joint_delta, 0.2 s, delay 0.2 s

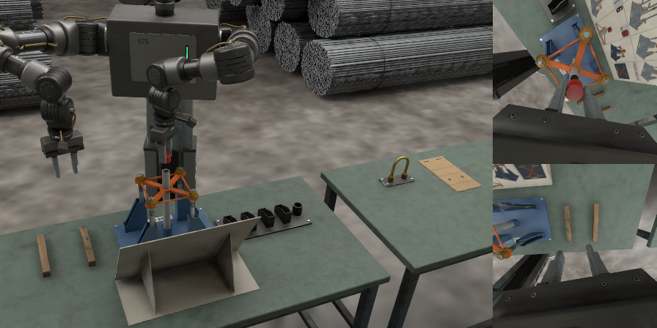R joints 105 41 -115 126 -71 1 143, 428 -271 328, 0 0 -100, 51 -86 0, 42. L joints 103 -2 -105 125 -70 3 105, 341 20 337, 0 0 -100, 94 -35 0, 31. Torso joints 916. Base. Camera 1771 155 1230, -84 7 -54, 5 100 7

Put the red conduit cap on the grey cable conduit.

R500500500501500500501500 L448490461479504441482469 B500500500
